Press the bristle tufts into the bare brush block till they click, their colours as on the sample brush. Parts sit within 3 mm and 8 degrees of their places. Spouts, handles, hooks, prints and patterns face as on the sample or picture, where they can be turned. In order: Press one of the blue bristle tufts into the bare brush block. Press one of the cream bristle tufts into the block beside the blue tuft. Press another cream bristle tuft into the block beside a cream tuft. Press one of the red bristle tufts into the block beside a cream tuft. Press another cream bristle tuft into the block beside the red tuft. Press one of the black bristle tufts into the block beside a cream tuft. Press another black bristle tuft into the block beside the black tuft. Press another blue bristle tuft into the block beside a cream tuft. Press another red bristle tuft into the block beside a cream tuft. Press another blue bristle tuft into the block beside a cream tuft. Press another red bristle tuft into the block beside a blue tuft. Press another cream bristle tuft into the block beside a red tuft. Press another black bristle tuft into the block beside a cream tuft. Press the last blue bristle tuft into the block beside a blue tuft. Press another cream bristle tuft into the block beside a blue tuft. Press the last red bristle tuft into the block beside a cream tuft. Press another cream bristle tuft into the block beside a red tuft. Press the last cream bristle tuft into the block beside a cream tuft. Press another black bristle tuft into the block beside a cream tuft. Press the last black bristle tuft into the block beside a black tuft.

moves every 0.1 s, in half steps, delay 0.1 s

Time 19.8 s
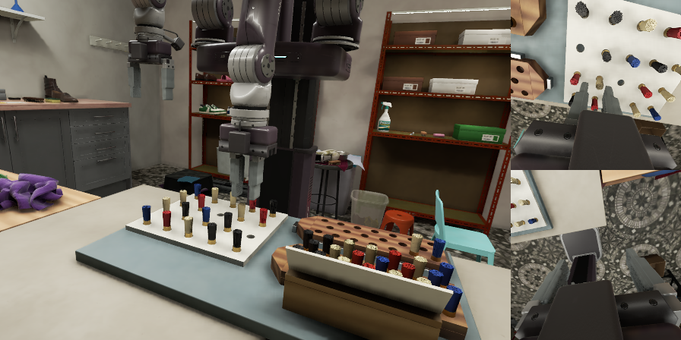C515 R434506443500600500409500542094e443381458 L499549383501600500409501541025e510424402

L498536501500500503500
L501518502
hold
hold
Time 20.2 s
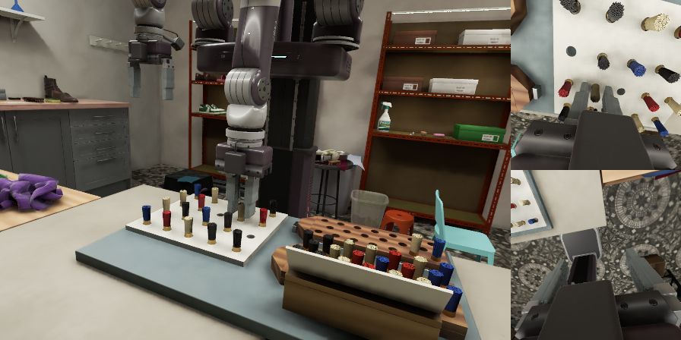C515 R435506443500600500409500542094e443381458 L498557384500600500409500540025e509432401

L500498500500500500475
hold
hold
hold
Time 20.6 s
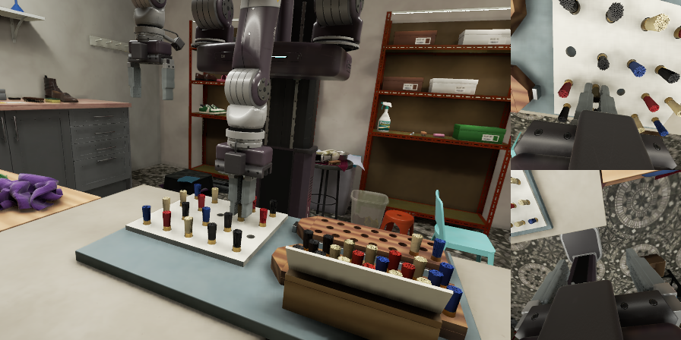C515 R435506443500600500409500542094e443381458 L498557384500600500409500541013e509432401

L501496502
L501480502
L504460502
L513438498
L526428491
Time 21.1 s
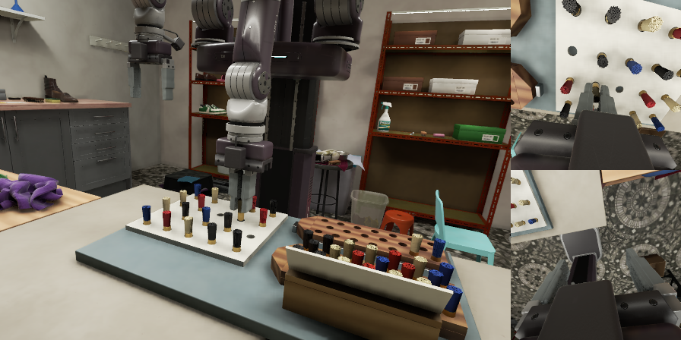C515 R434506443500600500409500542094e443381458 L498553383500600500409500541013e510428401

L552438479
L579460469
L598482461
L605494458
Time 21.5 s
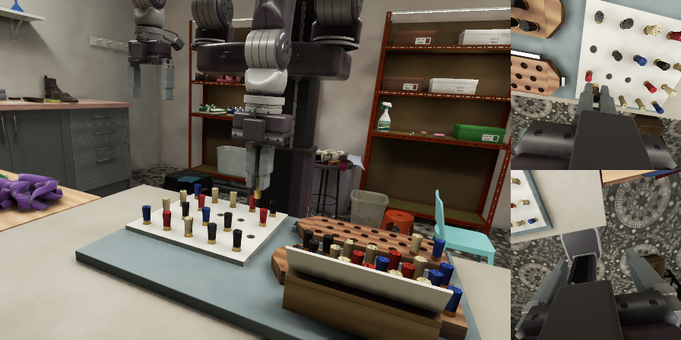C515 R434506444500600500409500542094e443381458 L508541379499600500409500541013e518416400

L608500458
L608500458
L609500455
L609498455
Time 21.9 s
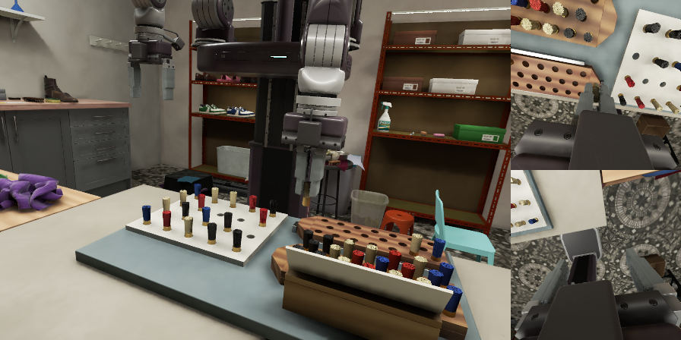C515 R435506443500600500409500542094e443381458 L529540370499600500409499541013e534416393

L609502455
L604506459
L587518466
L563530474
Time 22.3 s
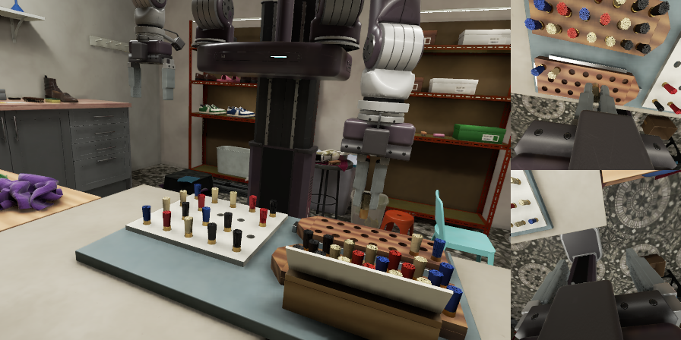C515 R435506443500600500409500542094e443381458 L551541361499600501409499541013e551419390

L537538486
L518536494
L506524501
hold
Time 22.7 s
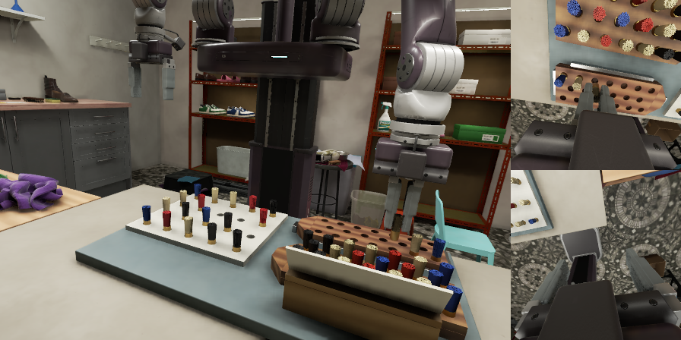C515 R435506443500600500409500542094e443381458 L560548357499600501409499540013e557427388

hold
hold
L500504503
L500508503
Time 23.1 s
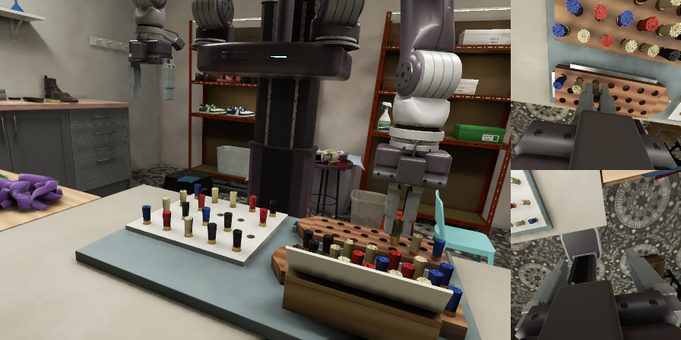C515 R435506443500600500409500542094e443381458 L560549357500600500409500541013e557428388

L498512501
L500514500
L500518503
L500520503
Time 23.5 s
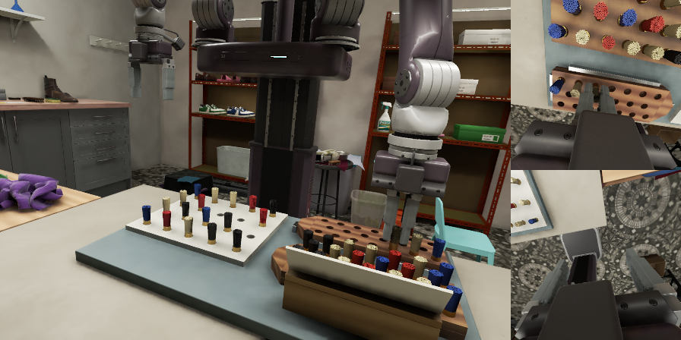C515 R435506443500600500409500542094e443381458 L560553357500600500409500541013e557431387

L500522503
L501530504
L501530504
hold
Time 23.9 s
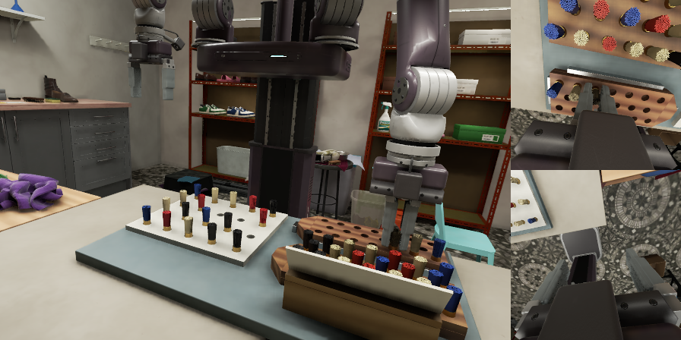C515 R434506444500600499409500542094e442381458 L560555357500600499409500541014e557434387

hold
L501532504
L500540507
L500540507
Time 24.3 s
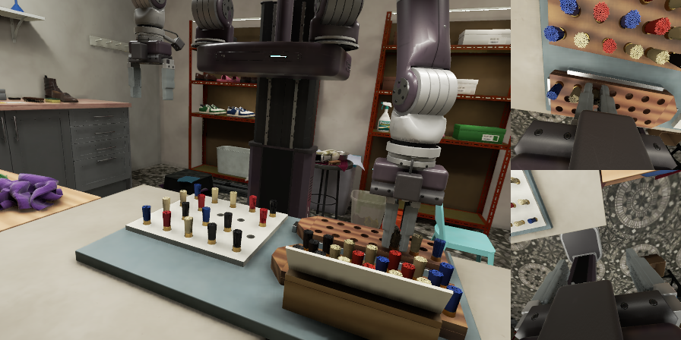C515 R434506444500600499409500542094e442381458 L560555357500600499409500541013e557434387

hold
hold
hold
L500520507
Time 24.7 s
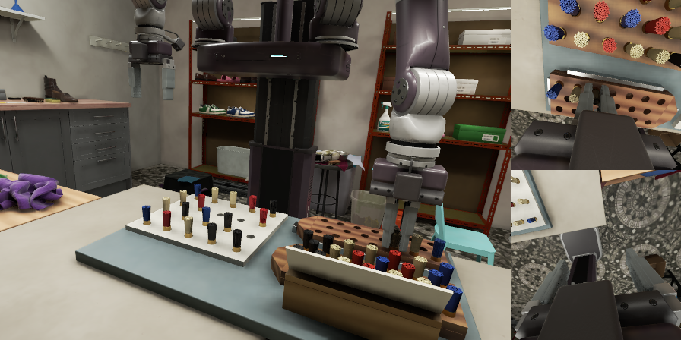C515 R434506444500600499409500542094e442381458 L560555357500600499409500541013e557435387

L500502507503500500510
L501498504503500500506
hold
hold
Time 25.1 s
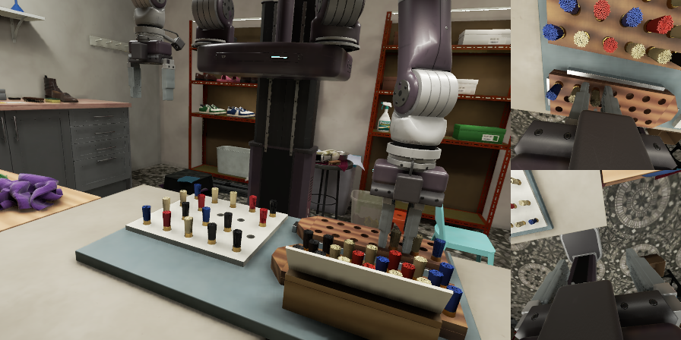C515 R435506443500600500409500542094e443381458 L560555357500600500409500541023e557434387

L499490506
L499470506
L498448504
L489442505
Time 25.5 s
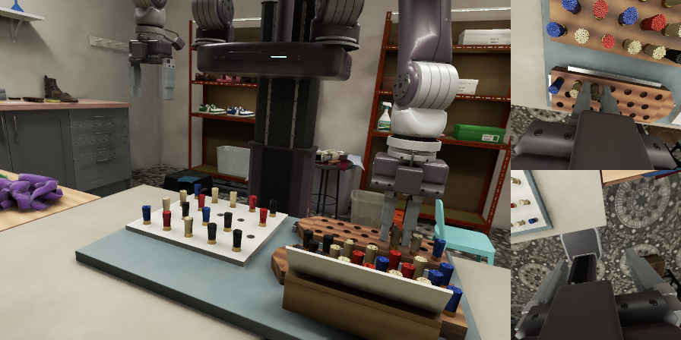C515 R435506443500600500409500542094e443381458 L560551357500600500409500541019e557431387

L477452512
L452468523
L428482533500500500506
L408492540
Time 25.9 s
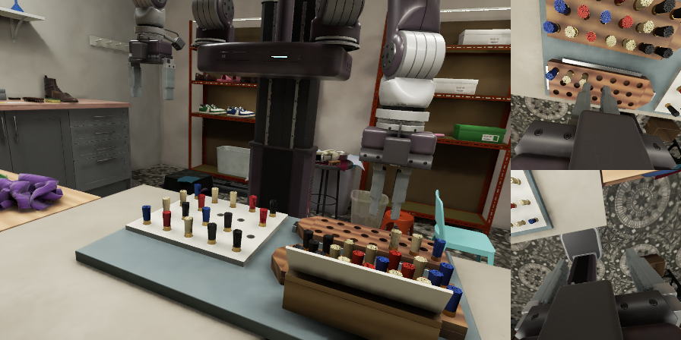C515 R435506443500600500409500542094e443381458 L553543360500600500409500541019e553421389

L400496543
L395500547
L395500547
L395502547
